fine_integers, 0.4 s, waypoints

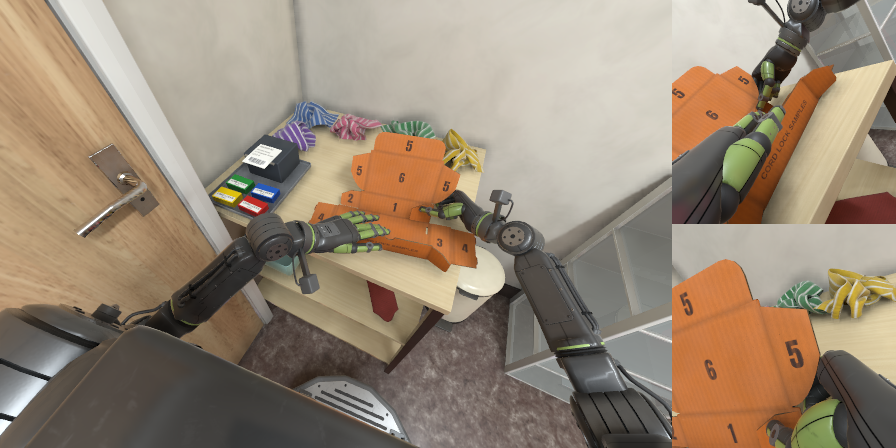R 595 -32 841, 0 88 -47, 100 0 -1, 0, tips 17 38 122, 17 56 123, 6 45 63, -10 43 56, -22 42 51. L 402 106 824, 22 -19 -96, -71 64 -29, 24, tips 56 -104 74, 27 -143 97, 9 -142 113, -18 -145 97, -40 -123 85. Base. Camera 92 27 1335, 59 22 -78, 35 -94 0
59543,-3163,84115,-15599,-15514,-9334,0,1724,3753,12212,1665,5551,12336,633,4501,6266,-1017,4295,5584,-2191,4177,5110,40168,10584,82384,-12239,27244,-4019,2375,5589,-10402,7395,2707,-14309,9698,908,-14244,11267,-1764,-14473,9722,-4029,-12253,8518,0,0,0

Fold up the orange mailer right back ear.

59562,-3140,83952,-15734,-15517,-9400,0,1523,5153,11812,1865,4152,11837,626,4439,6363,-1029,4318,5543,-2120,4081,5257,41029,9754,84842,-15602,25448,-3246,2877,5550,-10442,7325,2696,-14271,9746,461,-15276,10265,-1742,-14453,9744,-4032,-12314,8461,1,12,11
